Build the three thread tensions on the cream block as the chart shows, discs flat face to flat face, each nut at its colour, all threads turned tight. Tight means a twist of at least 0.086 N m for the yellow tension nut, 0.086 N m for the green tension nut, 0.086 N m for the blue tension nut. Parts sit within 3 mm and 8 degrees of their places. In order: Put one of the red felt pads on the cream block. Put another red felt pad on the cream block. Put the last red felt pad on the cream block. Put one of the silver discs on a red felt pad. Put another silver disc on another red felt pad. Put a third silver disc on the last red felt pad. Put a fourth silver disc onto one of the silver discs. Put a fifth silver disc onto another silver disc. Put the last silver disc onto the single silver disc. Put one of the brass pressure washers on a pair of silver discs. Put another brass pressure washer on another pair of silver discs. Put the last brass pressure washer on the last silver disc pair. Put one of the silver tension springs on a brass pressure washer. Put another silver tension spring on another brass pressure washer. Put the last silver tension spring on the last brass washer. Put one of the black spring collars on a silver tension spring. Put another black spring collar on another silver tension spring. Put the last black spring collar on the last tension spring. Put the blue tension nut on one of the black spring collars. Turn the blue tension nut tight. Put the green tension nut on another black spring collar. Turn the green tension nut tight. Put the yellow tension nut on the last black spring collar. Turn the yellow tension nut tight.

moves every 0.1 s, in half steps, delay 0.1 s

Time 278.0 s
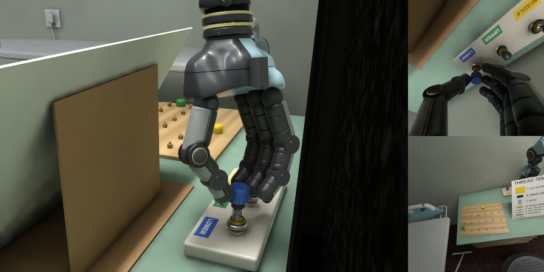C519 R510557359509598482591500542022t500477676i530520677m500523679r470519677e428404394

hold
Ri500499500m500494498r500499500
hold
Rt500503499m500495499
R500500500500498500500t500501500i500501500m500499500r500501500
R499500502500492500500t500499500m500501500
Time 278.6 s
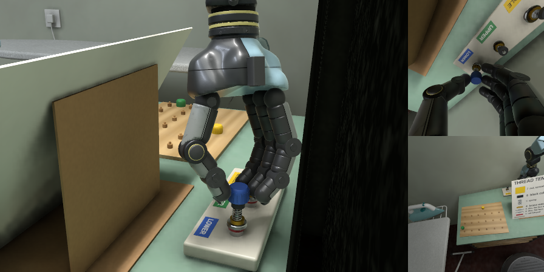C519 R510557359506598480595500532022t500476676i530519677m500522679r470519677e431405399

R499500502500472500500i500502500r500502500
R498500499500450500500t500499500i500502500m500501500r500502500
R499500497500430500500i500502500m500502500r500502500
R497500497500418500500t500497500i500504500m500504500r500504500e456496417
R496500498502414501500t500495500i500504500m500504500r500504500
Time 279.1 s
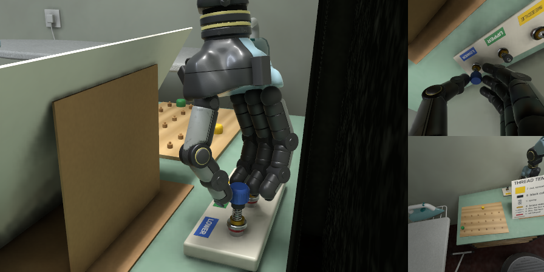C519 R510557359512598483579501562026t500474676i530521677m500524679r470521677e426403392

R497498497503416499500t500496499m500503500
R499500497503416499500i500502500r500503500
R499500497503416499500i500502501r500502501
R499500497503416499500m500500499r500502501
R499502497502416501500
